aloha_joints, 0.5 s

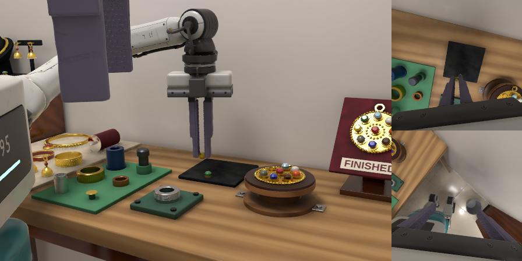R joints 161 37 -112 88 -35 115 -127, 309 -208 303, 0 0 -100, 0 -100 0, 128. L joints 135 68 -118 104 -71 100 -68, 407 375 64, 0 0 -100, 98 -21 0, 12. Torso joints 212. Base. Camera 357 -511 331, 4 97 -24, 100 -5 -3
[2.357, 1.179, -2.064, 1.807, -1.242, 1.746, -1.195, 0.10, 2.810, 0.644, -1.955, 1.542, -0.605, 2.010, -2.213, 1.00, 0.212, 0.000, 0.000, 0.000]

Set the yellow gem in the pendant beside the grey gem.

[2.243, 0.810, -1.991, 1.519, -1.128, 1.684, -1.337, 0.00, 2.810, 0.645, -1.955, 1.544, -0.605, 2.009, -2.213, 1.00, 0.212, 0.000, 0.000, 0.000]
